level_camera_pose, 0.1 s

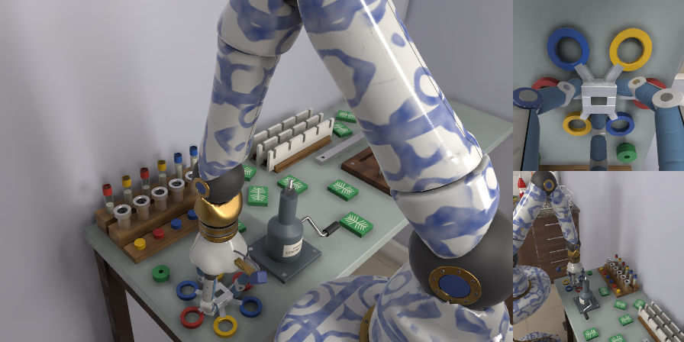R -34 636 520, 0 100 0, -97 0 -25, 36, tips 0 -26 147, 23 14 147, -20 12 146. Base. Camera 653, 3 58 81, 100 -5 0
R492659380500600500403500475036t500500500i500500500m500500500 B500500500

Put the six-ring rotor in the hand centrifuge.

R492658380500600500403500475019t500520491i476485487m521488488
